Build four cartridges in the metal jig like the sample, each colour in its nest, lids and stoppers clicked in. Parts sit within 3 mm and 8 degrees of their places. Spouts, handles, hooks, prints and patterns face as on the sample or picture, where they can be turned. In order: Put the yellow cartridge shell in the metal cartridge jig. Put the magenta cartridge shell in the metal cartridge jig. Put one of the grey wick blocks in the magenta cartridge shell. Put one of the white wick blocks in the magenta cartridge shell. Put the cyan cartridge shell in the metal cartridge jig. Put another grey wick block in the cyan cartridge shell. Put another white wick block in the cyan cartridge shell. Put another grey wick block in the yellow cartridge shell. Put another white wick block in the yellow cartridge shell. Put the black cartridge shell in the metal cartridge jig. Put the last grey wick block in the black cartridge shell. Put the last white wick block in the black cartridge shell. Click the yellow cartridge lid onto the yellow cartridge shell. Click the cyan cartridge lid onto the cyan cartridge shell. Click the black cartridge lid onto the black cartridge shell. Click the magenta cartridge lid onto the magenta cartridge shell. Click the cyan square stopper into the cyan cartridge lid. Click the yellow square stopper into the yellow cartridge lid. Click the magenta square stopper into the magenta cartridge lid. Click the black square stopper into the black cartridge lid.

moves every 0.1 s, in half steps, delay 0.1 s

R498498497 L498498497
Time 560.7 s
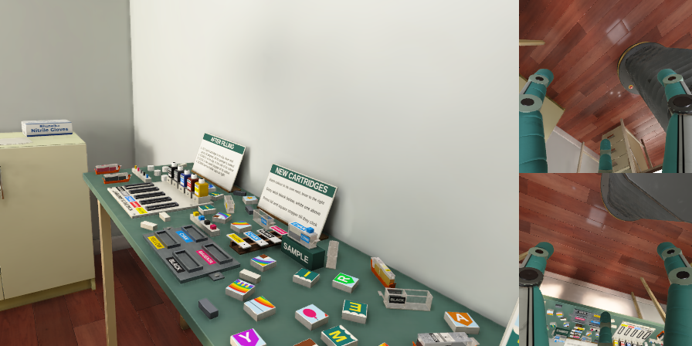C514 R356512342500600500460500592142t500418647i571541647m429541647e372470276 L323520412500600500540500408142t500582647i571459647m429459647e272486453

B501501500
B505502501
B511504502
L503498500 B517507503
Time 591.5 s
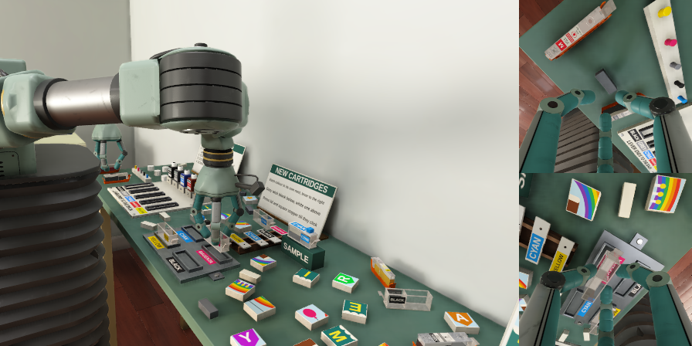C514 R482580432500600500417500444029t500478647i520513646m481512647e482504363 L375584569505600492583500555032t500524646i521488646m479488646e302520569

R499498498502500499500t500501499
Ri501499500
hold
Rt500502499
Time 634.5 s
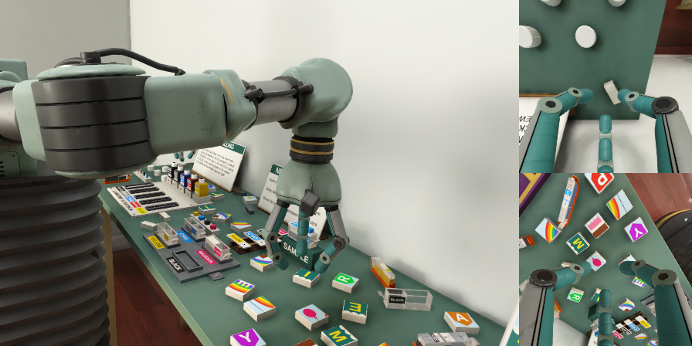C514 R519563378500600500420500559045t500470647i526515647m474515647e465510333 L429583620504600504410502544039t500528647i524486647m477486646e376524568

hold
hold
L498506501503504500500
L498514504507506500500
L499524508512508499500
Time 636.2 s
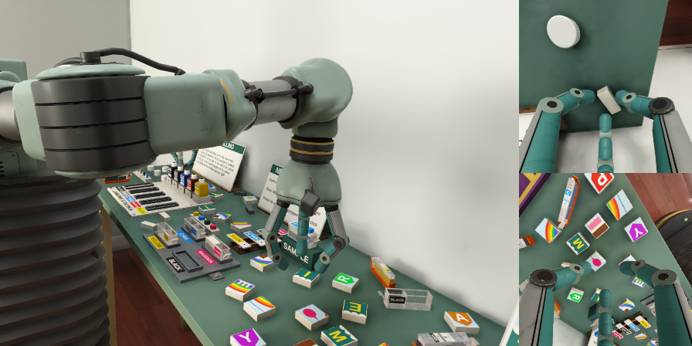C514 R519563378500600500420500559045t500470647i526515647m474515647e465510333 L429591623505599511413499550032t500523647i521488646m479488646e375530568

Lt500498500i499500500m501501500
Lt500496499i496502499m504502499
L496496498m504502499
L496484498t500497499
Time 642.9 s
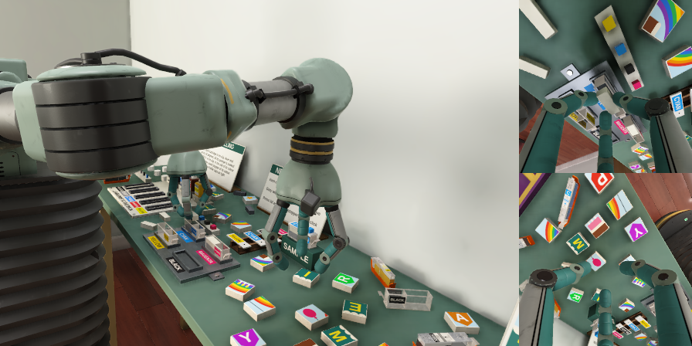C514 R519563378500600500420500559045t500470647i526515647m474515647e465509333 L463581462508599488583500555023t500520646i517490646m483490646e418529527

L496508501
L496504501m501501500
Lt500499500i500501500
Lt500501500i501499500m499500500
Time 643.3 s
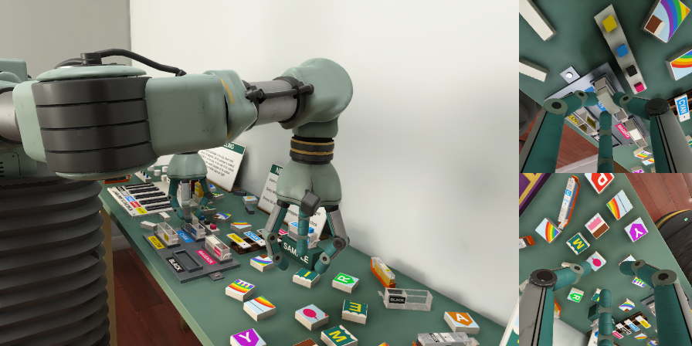C514 R519563378500600500420500560045t500470647i526515647m474515647e465509333 L463583462507599489584500554023t500520647i516491645m483490646e419530526

Lt500502500i503498501m498499500
Lt500503500i504498501m497498500
Lt500504500i505497501m496498500
Li506497501
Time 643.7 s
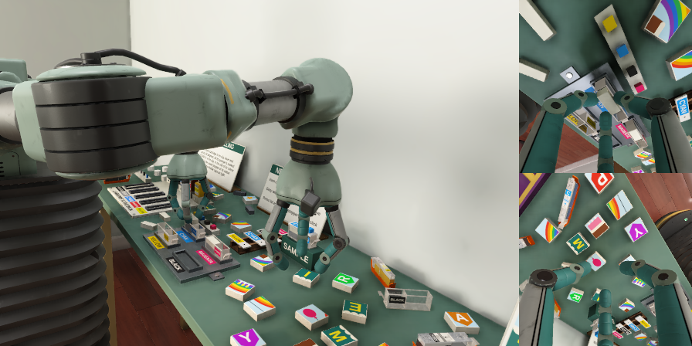C514 R519563378500600500420500559045t500470647i526515647m474515647e465509333 L463583462507599489584500554026t500522647i517490645m481490646e419530526

Li506497502
Li506497502
Li506497502
Li507497502
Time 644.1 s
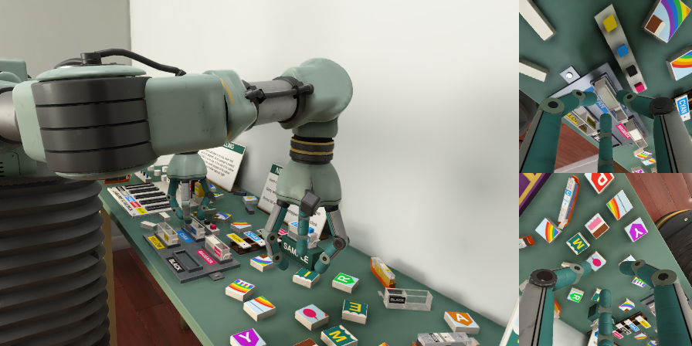C514 R519563378500600500420500559045t500470647i526515647m474515647e465509333 L463583462507599489584500554032t500525647i519489645m479488646e419530526

Li507497502
L496498501
L494494499
L494488499t500501500
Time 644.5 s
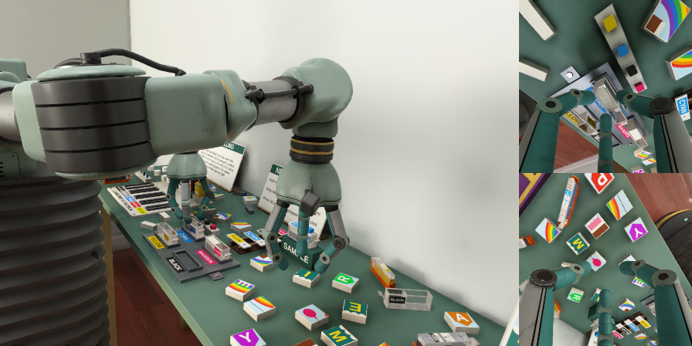C514 R519563378500600500420500559045t500470647i526515647m474515647e465509333 L463583462507599489584500554034t500525647i522487645m478488646e419530526

L497480500i498501500m500499500
L498476501m499499500
L498482501
hold
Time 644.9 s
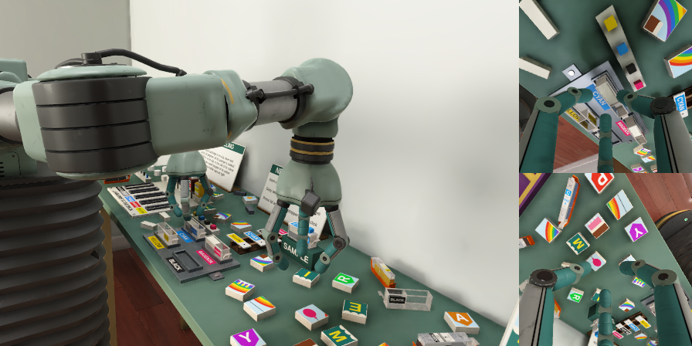C514 R519563378500600500420500559045t500470647i526515647m474515647e465509333 L463580462507599489584500554036t500526647i524487646m478488646e419528526

hold
L498496501
hold
L497494500
L497478500504500502500
L497460500508500504500
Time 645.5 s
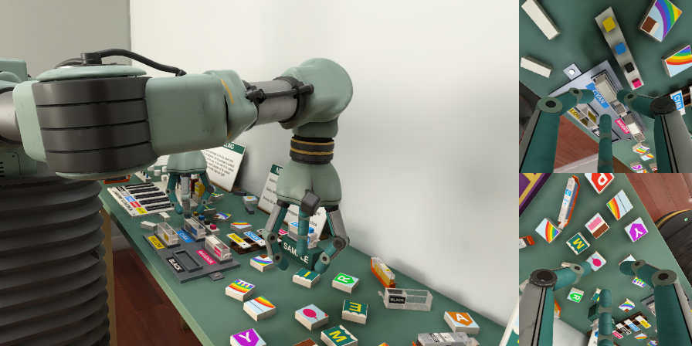C514 R519563378500600500420500559045t500470647i526515647m474515647e465509333 L463579462507599489584500554036t500526647i523487646m478487646e419527526

L499444498510500507500
L499440498512500509500
L499440498512500509500
L497448500510500507500
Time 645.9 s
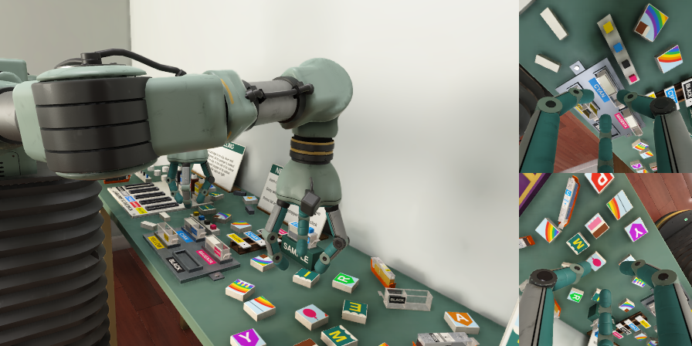C514 R519563378500600500420500559045t500470647i526515647m474515647e465509333 L463571462503600494584500554036t500526647i523487646m478487646e421519523

L496466501508500504500
hold
hold
hold
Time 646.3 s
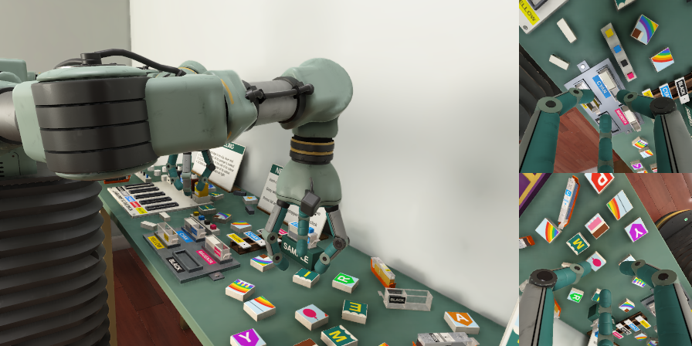C514 R519563378500600500420500560045t500470647i526515647m474515647e465509333 L463564462500600500584500555036t500526647i523487646m478487646e422511519

L497498500
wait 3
L497498500
hold
hold
B500497500
B501488500
B502475501
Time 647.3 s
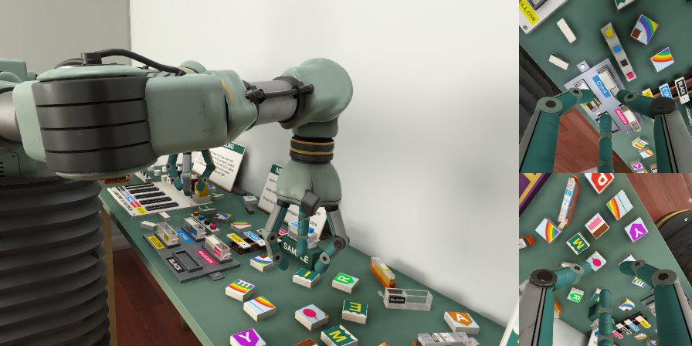C514 R519563378500600500420500560045t500470647i526515647m474515647e465509333 L463565461500600500584500555036t500526647i523487646m478487646e423511519

B504463501
L504500492501500502500 B504453501
B505447501
B505445501
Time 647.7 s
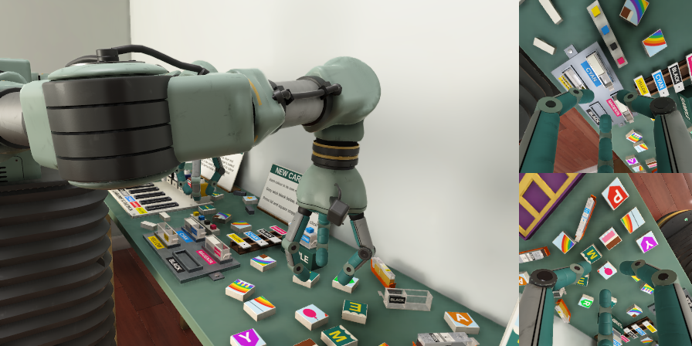C514 R528563368500600500420500559045t500470647i526515647m474515647e474510323 L471565451500600500584500555036t500526647i523487646m478487646e431511508

B505447501
B504452501
B504460501
B503472501
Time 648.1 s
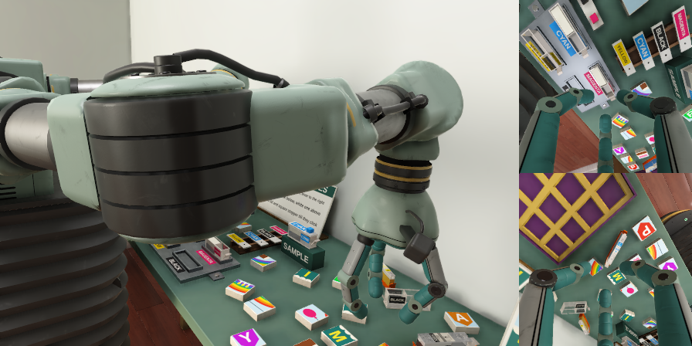C514 R542564351500600500419500559045t500470647i526515647m474515647e488509306 L485565434500600500583500555036t500526647i523487646m478487646e444511492

B501485501
hold
hold
hold
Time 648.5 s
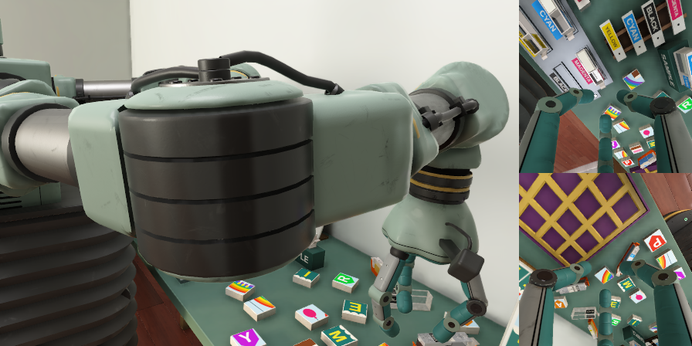C514 R547564345500600500419500559045t500470647i526515647m474515647e493509300 L490565428500600500583500555036t500526647i523487646m478487646e449511486

hold
hold
hold
hold
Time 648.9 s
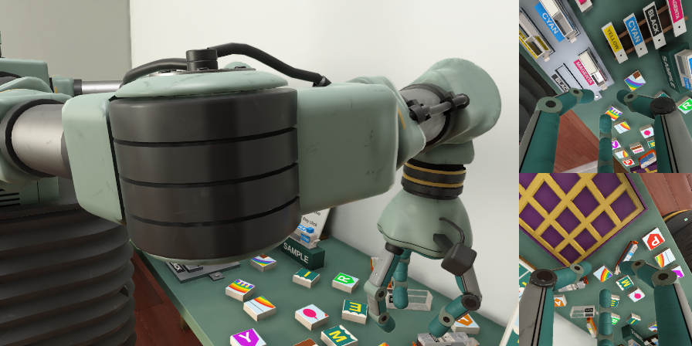C514 R547563346500600500419500559045t500470647i526515647m474515647e493509300 L490565429500600500583500555036t500526647i523487646m478487646e449511486

hold
hold
hold
hold
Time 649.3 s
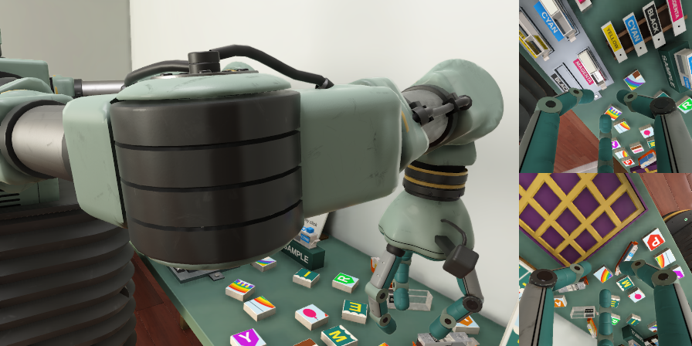C514 R547563346500600500419500559045t500470647i526515647m474515647e493509300 L490565429500600500583500555036t500526647i523487646m478487646e449511486

R498498501 L498498504t500498499
R502500513500506500500 L497500522500496500500t500497499i497501499m502501499
R509504528500514500500 L496504548502494499500t500496499i496502499m504502499
R517508550500524500500 L495508581500488497500t500499500i499500500m501501500
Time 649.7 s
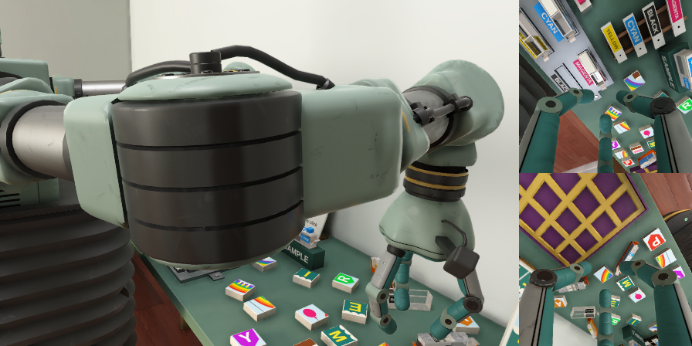C514 R547564347500600500420500560045t500470647i526515647m474515647e494509302 L490565430500600500583500556033t500524646i522488646m478488646e448512488

R522514563500532500500 L496512605502486496500t500498499i497501499m503502499
R528518574500538500500 L497514622502484496500t500502501i501499501m499499501
R530518577500540500500 L496514628503484498500
R533518578499540498500 L496514628503482498500t500502501
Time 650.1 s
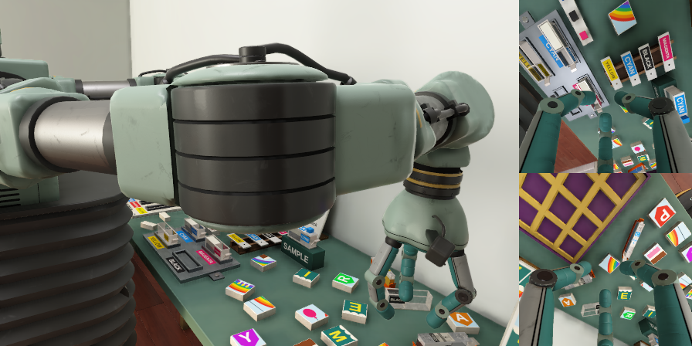C514 R551566356499600500432500573045t500470647i526515647m474515647e499508309 L490567446502600501578498562029t500522646i520488645m480489645e442513499

R530518577500540497500 L496514628503482498500
R530520577502542499500 L496514628503482498500
R532520579502542499500 L497514630503482498500
R532520579500542500500 L496514628505482496500
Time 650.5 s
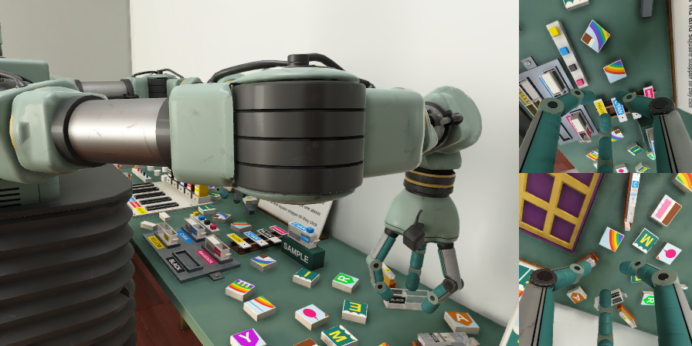C514 R558570370500600500452500588045t500470647i526515647m474515647e507508321 L490570470503600503571496570033t500524647i521488646m479488646e433514512

R532518579499540498500 L497516630505482496500
R532518579502540499500 L496514628505482496500
R530518577502540499500 L496514628503482498500
R530518573502538499500 L496514628503484498500e466520528
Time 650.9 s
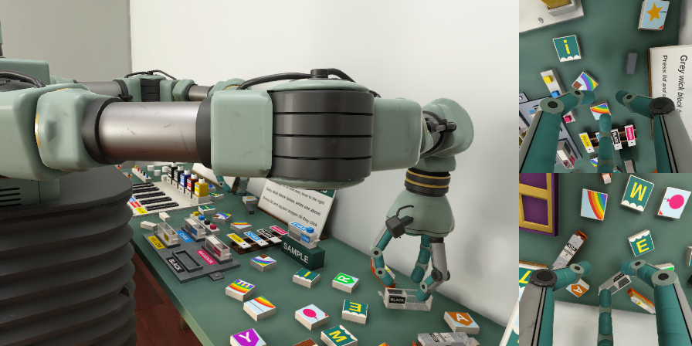C514 R564575385500600500476500597045t500470647i526515647m474515647e513511336 L490573493504600505562493578033t500524647i521488646m479488646e423515521

R528516567499536498500 L496514628503484498500e470520523
R521512554499528498500 L496514628505482496500
R514508539500520500500 L496514628505482496500
R506502521502512499500 L497516622505482496500
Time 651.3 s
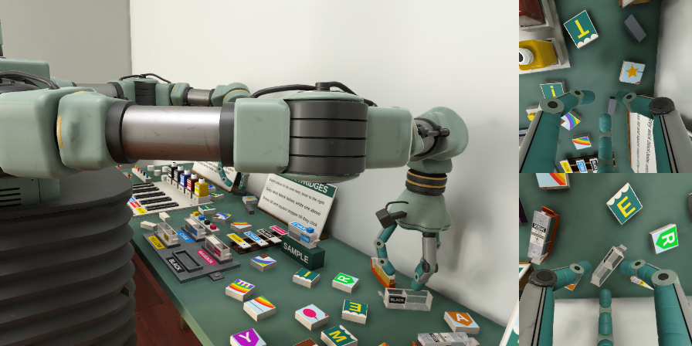C514 R569578397499600500499500600045t500470647i526515647m474515647e516514351 L489576517505600508554491584033t500524647i521488646m479488646e417517526

L495518611503484498500
L495526581
L496530548503494498500
L497524520
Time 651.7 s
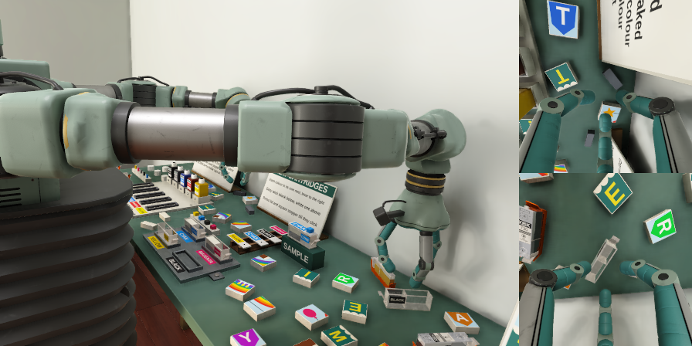C514 R571579400500600500504500600045t500470647i526515647m474515647e516514354 L489580537505599510545489589033t500524647i521488646m479488646e415519527

hold
hold
R497496500 L499498498500500500500
hold
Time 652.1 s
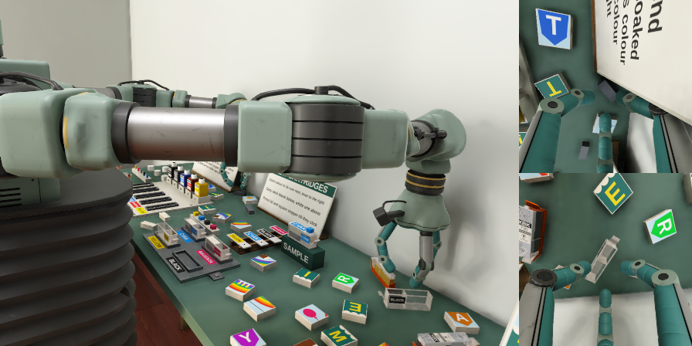C514 R571579400500600500504500600045t500470647i526515647m474515647e516514354 L489584540506599511544488589033t500524647i521488646m479488646e415521527

hold
L497504500501494502500
L498512501505488504500
L501518502506482505500
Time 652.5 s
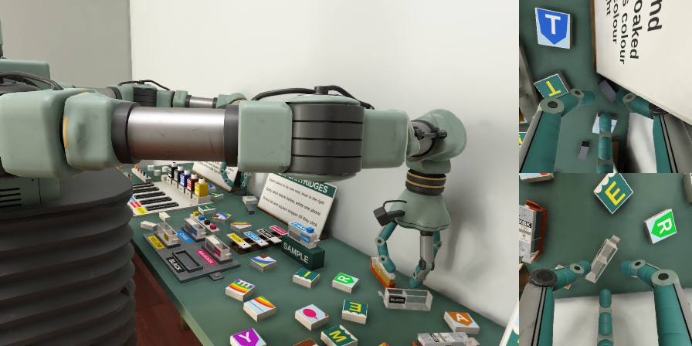C514 R571579400500600500504500600045t500470647i526515647m474515647e516514354 L489584540505599511543488589033t500524647i521488646m479488646e415521527

L502522503508480507500
L501526502505484506500
L498532501502490503500
L497524500
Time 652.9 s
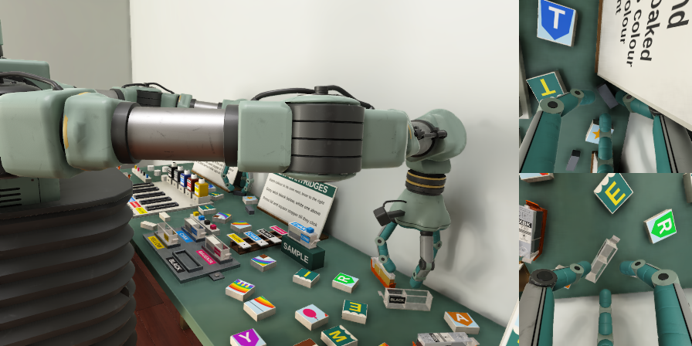C514 R571579400500600500504500600045t500470647i526515647m474515647e516514354 L490588541500599515534486593033t500524647i521488646m479488646e420523524

L496514501
L497502500
hold
Lm499500501
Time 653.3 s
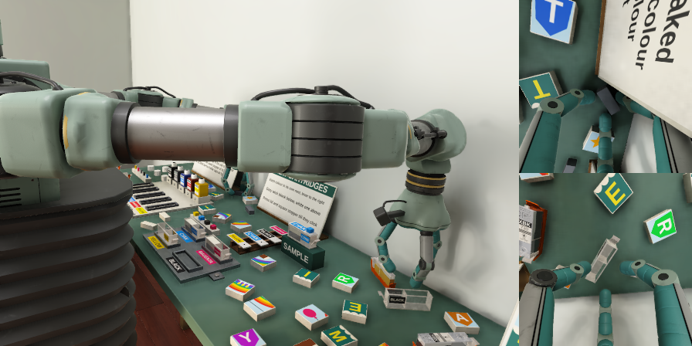C514 R571579400500600500504500600045t500470647i526515647m474515647e516514354 L490591541499599515532486594032t500524647i521488646m480488646e420525523

Lt500499500i499501500m500500501
Lt500496499i496503499m503502499
hold
Lt500496499i496502499m503502499
hold
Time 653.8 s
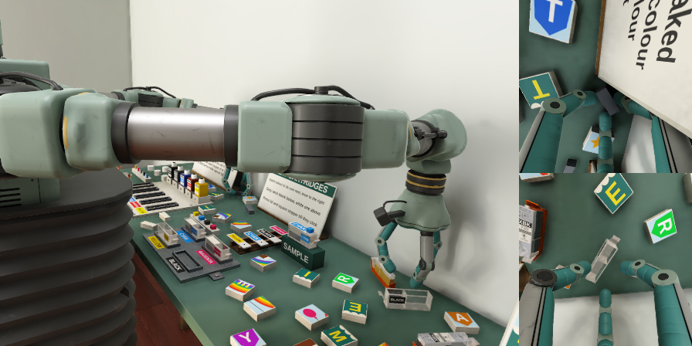C514 R571579400500600500504500600045t500470647i526515647m474515647e516514354 L490592541499599515532486594025t500521646i518490646m482490645e420525523

Li498501499m502501500
L496490501
L497474500t500498499
L497460500
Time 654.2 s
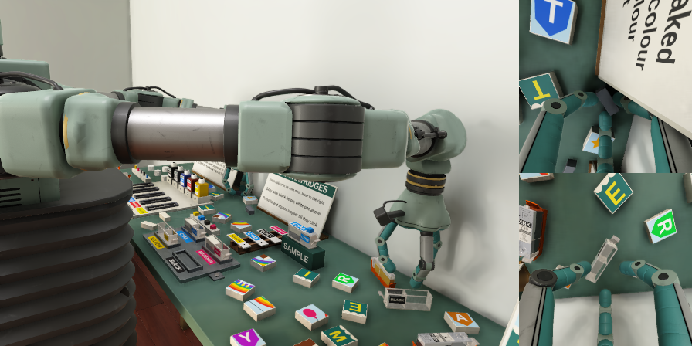C514 R571579400500600500504500600045t500470647i526515647m474515647e516514354 L490591541499599515532486594023t500520646i517490645m483490645e420525523

L497450500i498501500
L496456498
hold
Lm502502499
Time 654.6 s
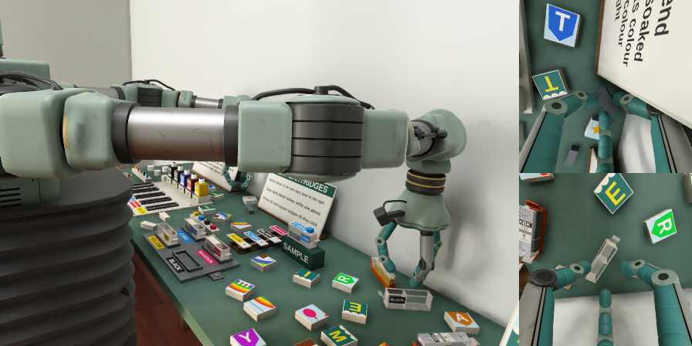C514 R571579400500600500504500600045t500470647i526515647m474515647e516514354 L490584541499599515532486594023t500520646i516490646m483490645e420521524

L497498500t500498500
hold
hold
L494480492500502500500i498502499
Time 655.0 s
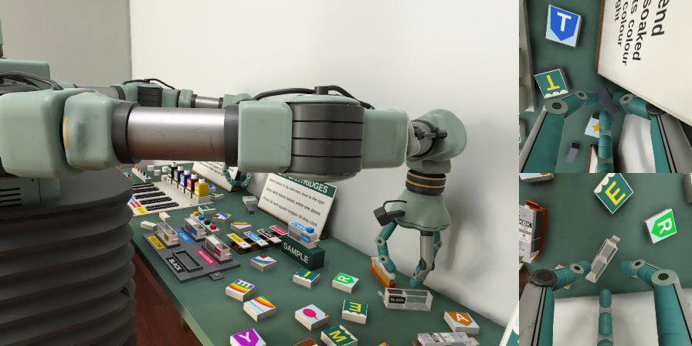C514 R571579400500600500504500600045t500470647i526515647m474515647e516514354 L490583541499599515532486594023t500520646i516490646m484490645e420520524

L488468481500504500500
L474468449500510500500t500497499
L459484418501516502500
L447496392501522502500
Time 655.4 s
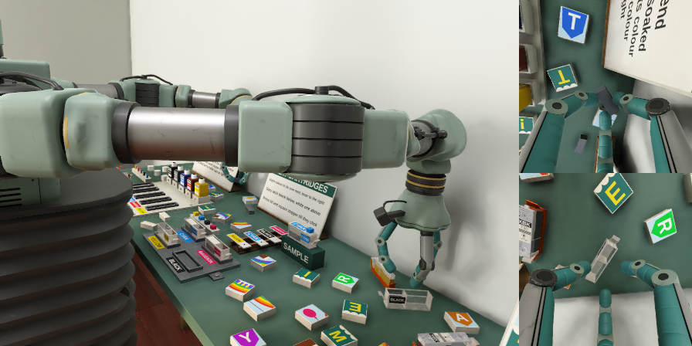C514 R571579400500600500504500600045t500470647i526515647m474515647e516514354 L487579533500599516537486592022t500519646i516490646m484490645e416517527

L444498385498524501500
L443498383498526501500
L443498383498526501500
L444498382498526501500
